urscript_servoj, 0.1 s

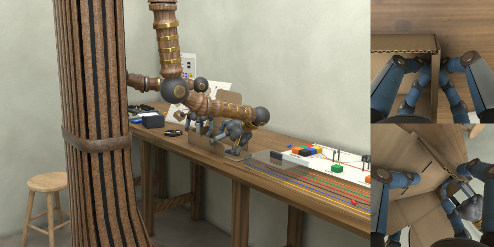R joints 45 -1 -37 76 53 -90 -105, 492 -64 50, -5 81 -58, 1 58 81, 66, tips 0 -43 177, 69 3 178, 0 42 179, -100 -5 178. L joints -86 -10 61 92 6 -88 -18, 489 151 17, 0 5 -100, -74 68 3, 13, tips 0 19 173, 12 -2 170, 1 -13 170, -16 3 172. Torso joints 627. Base. Camera -650 -1582 594, 51 83 -23, 85 -52 -1
servoj([0.7794, -0.0099, -0.6488, 1.3311, 0.9171, -1.5769, -1.8329]) # right
rq_move(169) # right
set_thumb([0.000, -0.043, 0.177]) # right
set_index([0.069, 0.003, 0.178]) # right
set_middle([0.000, 0.042, 0.179]) # right
set_ring([-0.100, -0.005, 0.178]) # right
servoj([-1.4949, -0.1748, 1.0657, 1.6073, 0.1087, -1.5403, -0.3134]) # left
rq_move(238) # left
set_thumb([0.000, 0.019, 0.173]) # left
set_index([0.012, -0.002, 0.170]) # left
set_middle([0.001, -0.013, 0.170]) # left
set_ring([-0.016, 0.003, 0.172]) # left
set_torso([0.627])
set_base([0.000, 0.000, 0.0000])

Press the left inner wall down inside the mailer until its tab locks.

servoj([0.7777, -0.0034, -0.6501, 1.3023, 0.9350, -1.5698, -1.8457]) # right
rq_move(138) # right
set_thumb([0.000, -0.067, 0.182]) # right
set_index([0.063, 0.003, 0.177]) # right
servoj([-1.4761, -0.1909, 1.0575, 1.6238, 0.1621, -1.5281, -0.3236]) # left
rq_move(255) # left
set_thumb([0.000, 0.010, 0.167]) # left
set_index([-0.001, 0.000, 0.162]) # left
set_middle([0.000, -0.001, 0.162]) # left
set_ring([-0.001, -0.001, 0.162]) # left
set_base([0.000, 0.000, 0.0002])
